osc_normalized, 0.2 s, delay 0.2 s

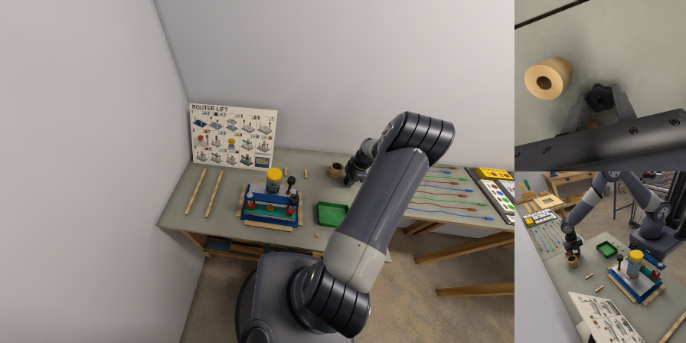R 554 -203 16, 0 0 -100, -100 1 0, 35. Base. Head 9 52. Camera 16 164 707, 61 9 -79, 15 -99 0

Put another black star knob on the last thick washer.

[-0.028, 0.056, 0.138, 0.001, 0.004, 0.111, 1.00, 0.000, 0.000, 0.000, 0.000, 0.000]
